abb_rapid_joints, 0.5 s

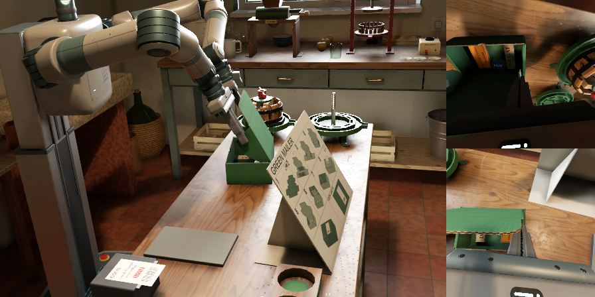R joints 108 25 -124 118 -118 62 110, 620 -103 156, 45 0 -89, -10 -99 -5, 2. L joints 103 27 -117 118 62 -68 107, 619 103 158, 45 0 -89, -11 99 -5, 2. Torso joints 737. Base. Camera 784 -1560 747, -15 91 -39, 99 13 -7
T_ROB_R: MoveAbsJ [107.8,24.6,-123.7,118.4,-117.8,62.5,109.7], vmax, fine, tool0;
T_ROB_R: g_MoveTo 2.0;
T_ROB_L: MoveAbsJ [103.3,27.0,-117.2,118.3,61.8,-68.2,106.8], vmax, fine, tool0;
T_ROB_L: g_MoveTo 2.0;
Set_torso [736.7];
Set_base [0.0,0.0,0.0];

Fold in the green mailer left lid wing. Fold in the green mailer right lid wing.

T_ROB_R: MoveAbsJ [95.7,17.9,-135.4,131.1,-162.7,89.6,138.1], vmax, fine, tool0;
T_ROB_R: g_MoveTo 0.0;
T_ROB_L: MoveAbsJ [90.8,22.0,-128.7,131.2,16.2,-92.3,131.0], vmax, fine, tool0;
T_ROB_L: g_MoveTo 25.0;
